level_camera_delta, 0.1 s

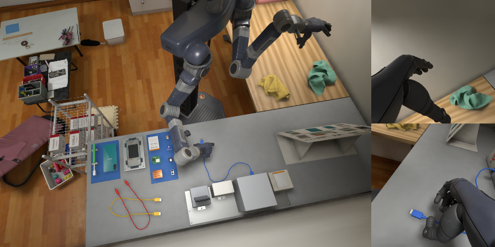R 80 1094 369, -4 89 45, 100 0 9, 16, tips 17 25 107, 17 69 108, 6 43 74, -10 40 66, -21 39 59. L 597 731 762, 49 87 9, -85 50 -16, 96, tips 15 12 123, 21 -106 124, 4 -106 125, -13 -107 122, -28 -104 102. Base. Camera 1157, -1 91 41, 100 1 0

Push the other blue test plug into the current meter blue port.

R500502501500500500501t501499500i500500500m500500500r500500499l500500500 L500500500 B500500500
